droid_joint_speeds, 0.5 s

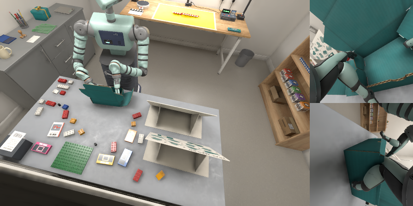R joints 24 23 -21 112 66 -76 -49, 497 -81 822, 64 5 -77, -7 100 1, 35, tips 13 15 104, 17 65 104, 4 60 104. L joints 35 10 -32 116 46 -143 109, 469 82 859, 3 0 -100, -96 -29 -3, 81, tips 13 32 88, 18 -110 90, 4 -112 90. Torso joints 220. Base. Camera 1166 348 1741, -57 3 -82, -5 100 7

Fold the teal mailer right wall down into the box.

[0.00, 0.00, 0.00, 0.00, 0.00, 0.00, 0.00, 0.75, 0.000, -0.002, 0.002, 0.000, 0.000, 0.000, 0.000, 0.000, 0.000, 0.02, -0.29, 0.07, -0.21, -0.22, -0.21, 0.25, 0.00, 0.000, 0.000, 0.000, 0.000, 0.000, 0.000, -0.002, 0.003, 0.002, 0.000, 0.000, 0.000, 0.000]
